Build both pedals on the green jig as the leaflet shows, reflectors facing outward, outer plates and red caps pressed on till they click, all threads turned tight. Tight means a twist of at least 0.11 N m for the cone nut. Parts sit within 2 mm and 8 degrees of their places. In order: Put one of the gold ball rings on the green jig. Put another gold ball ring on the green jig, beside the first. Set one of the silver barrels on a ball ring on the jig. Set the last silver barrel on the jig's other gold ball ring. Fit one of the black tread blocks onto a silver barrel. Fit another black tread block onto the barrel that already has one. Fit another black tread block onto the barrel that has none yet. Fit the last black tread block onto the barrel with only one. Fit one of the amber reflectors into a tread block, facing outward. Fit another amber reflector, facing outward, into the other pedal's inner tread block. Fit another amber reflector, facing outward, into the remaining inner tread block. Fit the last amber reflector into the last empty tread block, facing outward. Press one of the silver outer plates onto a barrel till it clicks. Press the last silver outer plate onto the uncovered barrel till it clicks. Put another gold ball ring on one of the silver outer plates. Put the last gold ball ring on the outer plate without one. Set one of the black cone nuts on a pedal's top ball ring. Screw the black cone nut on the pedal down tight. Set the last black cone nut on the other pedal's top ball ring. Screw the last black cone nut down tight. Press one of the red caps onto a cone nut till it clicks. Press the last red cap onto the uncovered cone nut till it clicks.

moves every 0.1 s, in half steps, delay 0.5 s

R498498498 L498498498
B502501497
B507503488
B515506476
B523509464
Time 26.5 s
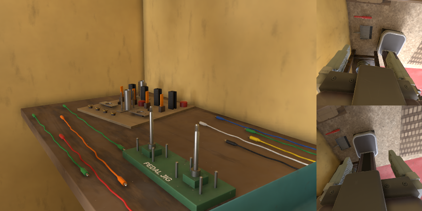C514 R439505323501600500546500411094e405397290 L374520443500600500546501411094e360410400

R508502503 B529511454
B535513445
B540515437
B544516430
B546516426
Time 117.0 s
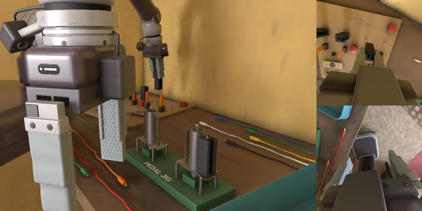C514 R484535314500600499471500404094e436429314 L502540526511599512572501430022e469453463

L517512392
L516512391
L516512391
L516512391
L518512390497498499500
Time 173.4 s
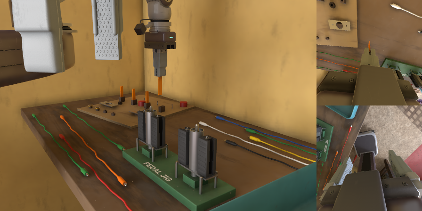C514 R484506314500600499471500404094e434401314 L503531466500600502564501423003e477415440

L473486401497506499500
L470496403e485484453
L466508413497504502500e495492463
L474520443e509504478
L488524474497502499500
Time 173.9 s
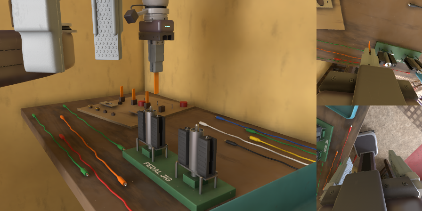C514 R484506314500600499471500404094e434401314 L500524438500600502559502420003e472405422

L496516493
hold
L497500499
hold
hold
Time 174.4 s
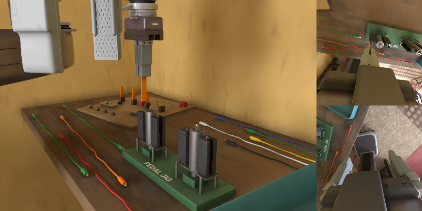C514 R484506313500600500471500404094e434401314 L493525415500600501556501417003e470403410

hold
L499504498500498500500
L497508499498494501500
L497510499
L498510501
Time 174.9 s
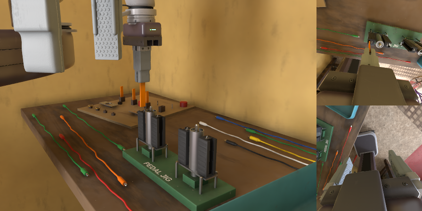C514 R484506314500600500471500404094e434401314 L493527414500600500556500417003e472404410

L500508500
L499506498500498500500
L497504499
hold
hold
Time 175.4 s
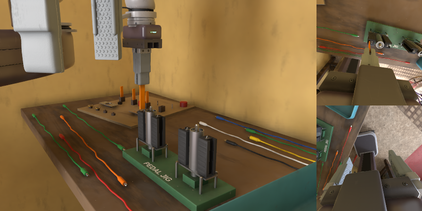C514 R484506314500600500471500404094e434401314 L492529414499600500558500418003e473405410

L497510499
L497522499
L499532498
L500540500
L498540501
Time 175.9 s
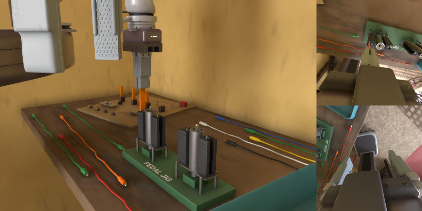C514 R484506314500600500471500404094e434401314 L492531414499600500559500419003e475406411

Re500498500 L498532501e507532500
L497520499e500522500
Re498500501 L497510499e497512499
hold
L499500498
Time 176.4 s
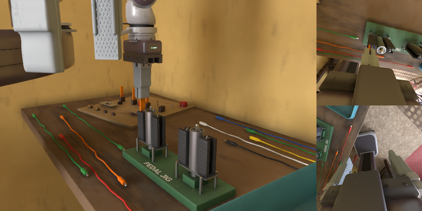C514 R484506314501600500471500404094e434401314 L492538414499600499559500419003e482412412

hold
hold
L498498501502500499511
hold
hold
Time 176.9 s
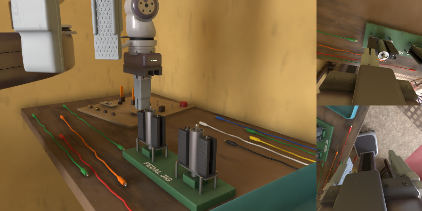C514 R484506314501600500471500404094e434401314 L492544414499600499559500419003e483418412

hold
hold
hold
L499484498
Re500498500 L500468504e479472501
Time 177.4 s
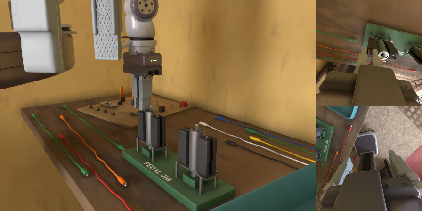C514 R484506314500600500471500404094e434401314 L493544414500600500559500419014e485418412

L511462529e466470517
R497498499 L520462558500498500506e466476533
L522474581500496500500e480488548
L522488595500496500500e494502554
L516498601500496500500e499510559
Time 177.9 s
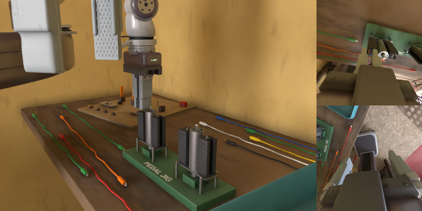C514 R484506314500600500471500404094e434401314 L493542414500600500559500419014e485416412

L510502602501496502500e498514560
L503504602503496501500
L498506603503496501500
L494506603503494501500
L492506604
